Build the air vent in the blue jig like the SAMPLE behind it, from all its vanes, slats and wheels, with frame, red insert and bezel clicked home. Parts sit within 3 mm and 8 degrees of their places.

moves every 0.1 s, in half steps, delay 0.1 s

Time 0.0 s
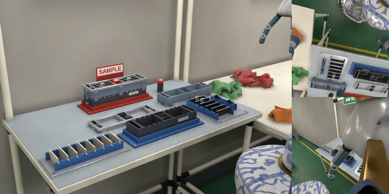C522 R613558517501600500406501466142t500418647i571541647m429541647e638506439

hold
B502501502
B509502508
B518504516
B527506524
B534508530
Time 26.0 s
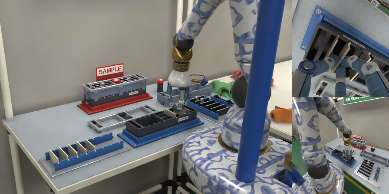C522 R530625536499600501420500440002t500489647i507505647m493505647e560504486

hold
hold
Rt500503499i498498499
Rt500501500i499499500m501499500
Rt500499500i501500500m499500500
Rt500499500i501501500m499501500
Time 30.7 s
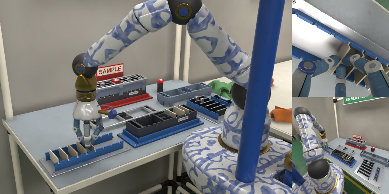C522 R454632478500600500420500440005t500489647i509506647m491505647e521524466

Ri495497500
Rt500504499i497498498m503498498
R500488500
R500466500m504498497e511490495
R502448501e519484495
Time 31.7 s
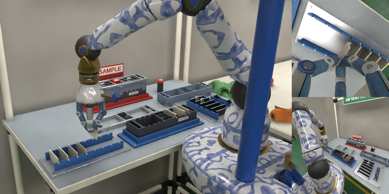C522 R459618482499600500420499440002t500489647i507505647m494504647e532515468

R589480567
R593486568
R593490568
R594492572
R594494572
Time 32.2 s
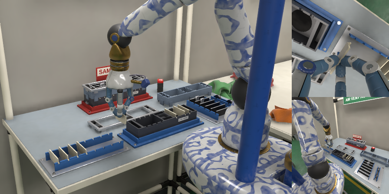C522 R482613500499600500420499440002t500489647i507505647m494504647e550506477

R593494570
R593496570
R593496570
R593500570
R593504570
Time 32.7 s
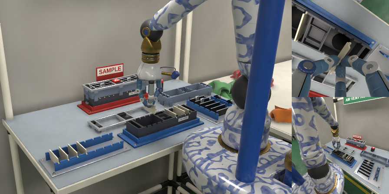C522 R506612518499600499420499440002t500489647i507505647m494504647e565503482

R589510567
R574516556
R551526541
R526534522
R510528508t500503498i497499498m502497498
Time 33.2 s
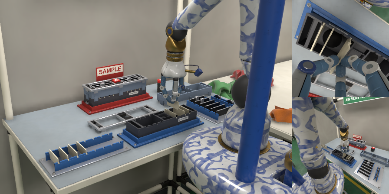C522 R525617532500600499420499440002t500489647i507505647m494504647e567503485

R502514501
hold
hold
hold
hold
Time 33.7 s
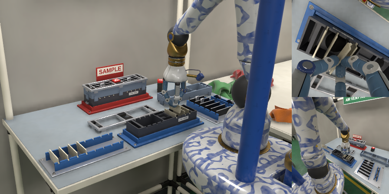C522 R525619532500600500420500440003t500489646i507505646m493504647e565503485

R500510502503492503500
R502520501505488505500
R502524500505492503500
R502522500
R500518500e477504498
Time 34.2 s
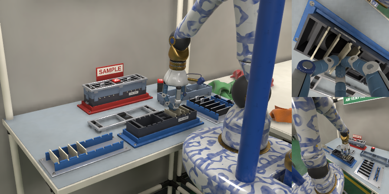C522 R526624532498600502424500436003t500489646i507505646m493504647e563503485

R500514500
R500508500
hold
R500500500
hold
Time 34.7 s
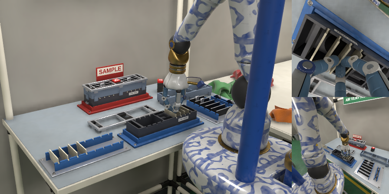C522 R526626532498600502424500436003t500489646i507505646m493504647e560504485

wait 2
Rt500502499i499499499m501499499
Rt500501500i499500500m501500500
Rt500499500i501501500m499500500
Rt500498500i502501500m498501500
Rt500497500i502501500m497501500
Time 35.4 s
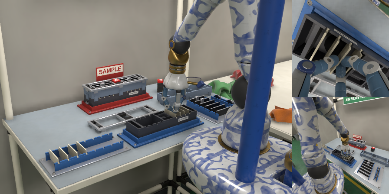C522 R526625532498600502424500436004t500488647i507506646m493505647e560504485

Rt500497500i503501500m497501500
Ri504502500m495502500
Ri503501500
Ri503501500
Rm499501500
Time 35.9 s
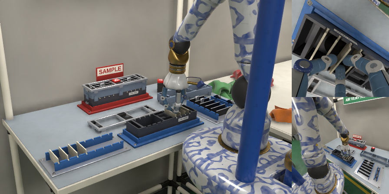C522 R526626532498600502424500436013t500484647i511508646m488507647e560504485

R500490500t500501500
R500472500
R495462495
R482466486
R457474469
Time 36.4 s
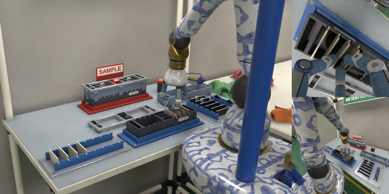C522 R525620532498600503424500436014t500485647i513508646m487508647e567503484

R433482453
R417488438498502500500
R409494432498502500500
R409500430
R407502430498502500500
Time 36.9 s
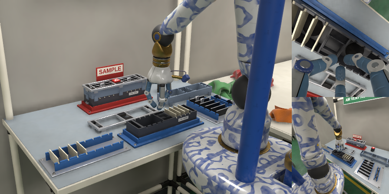C522 R506616517499600502423501436014t500485647i513508646m487508647e560504481

R407504430
R407504430498502500500e435518469
R407506432498502500500
R407506430498502500500
R407508432498502500500
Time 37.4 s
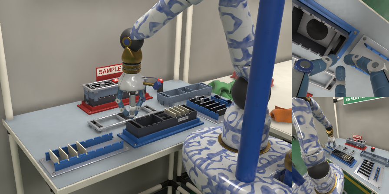C522 R482618499500600502422501438014t500485647i513508646m487508647e543509473

R407508432498502500500
R407512432498502500500
R407516432e436546466
R415520439499502502500e440548467
R424524443e446546472
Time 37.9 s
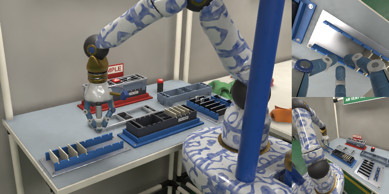C522 R458621481501600501421501439014t500485647i513508646m487508647e526520465

R445530460e456540482
R468538479e469530491
R488540495e479520497
R498538500e485514499
R500528500498500500500e492508500
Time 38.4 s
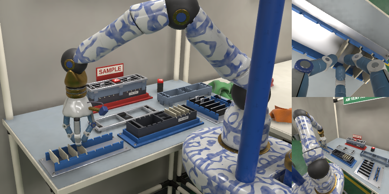C522 R448630474500600501420501440014t500485647i513508646m487508647e518527462

hold
R500502502
hold
hold
hold
Rt500505500i497497500m505497500
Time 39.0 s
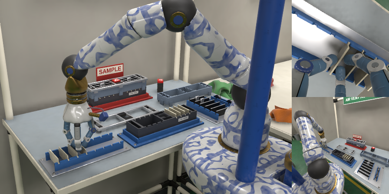C522 R448633474500600500420500440014t500485647i513508646m487508647e517528462

hold
Rt500505500i497498501
Rt500500499i496498500m505497499
Rt500500499i495497500m506496499
Ri495497499
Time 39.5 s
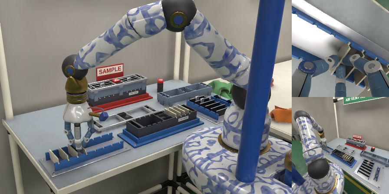C522 R448633474500600500420500440005t500488647i509505647m493505647e517528462

Ri495497500m500499500
Rt500503499i497498498m503498498
R500488500
R500470500t500504498i497498497m505497497
R505456503t500504499
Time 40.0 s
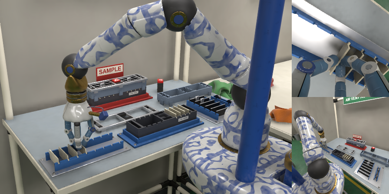C522 R448629474500600500420500440002t500488647i507504647m494504647e518527463

R508454506
R525460517501500498500
R547462534503500497500
R568466551505500495500
R581470560506500490500
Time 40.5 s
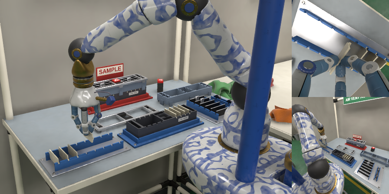C522 R457619480502600502420502440002t500488647i507504647m494504647e527519466

R584478564505500488500e547466513
R588480565508500490500
R588482565508500490500
R588484565508500490500
R586486565507500488500
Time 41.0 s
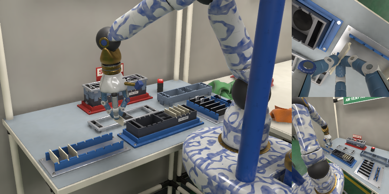C522 R479614498509599508421512440002t500488647i507504647m494504647e541510471

R586488565507500488500
R589492567507500488500
R588496565508500490500
R576504556506500492500
R558516543504500493500
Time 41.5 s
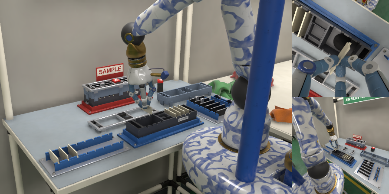C522 R501612514517598513422521441002t500488647i507504647m494504647e552505477

R536528528t500504498m503497498
R515536513e475508492
R505532503e475510490
R500516500502500500500
hold
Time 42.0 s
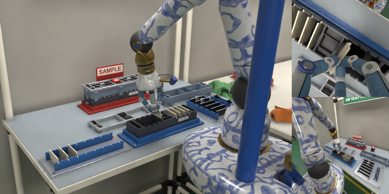C522 R506619518519597514423524441002t500489647i507505647m494504647e548507476

hold
R500500500
R500506500502498500500
R502518500505496497500
R502524500505494497500
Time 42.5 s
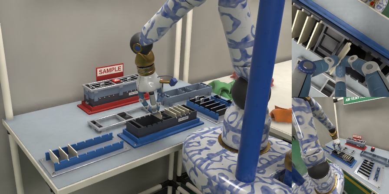C522 R506621518520597516424526441002t500489647i507505647m494504647e547507475

R500522500
R500518500
R500516500
R500510500
R500504500
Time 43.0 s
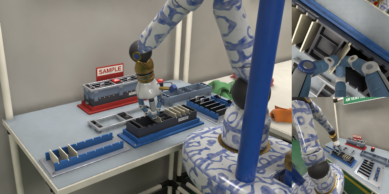C522 R506626518520596518425527440002t500489647i507505647m494504647e543509475

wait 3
Rt500502499i498499499m502499499
Rt500501500i499500500m501500500
Rt500499500i501500500m499500500
Rt500498500i502501500m498501500
Rt500497500i502501500m498501500
Rt500497500i503501500m497501500
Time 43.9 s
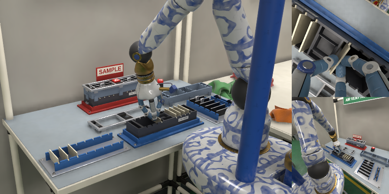C522 R506626518520596518425527440005t500487647i508506647m492505647e543509475

Rt500497500i504502500m494503500
Rt500499499m495502499
hold
hold
R500490500t500501500i501500500
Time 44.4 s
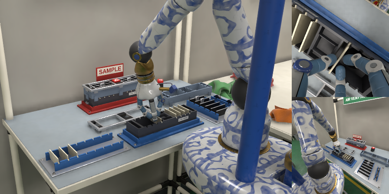C522 R506626518520596518425527440014t500484647i512507647m487507646e543509475

R500472500
R497464497
R487466489
R465476474499500502500
R442482457497502505500
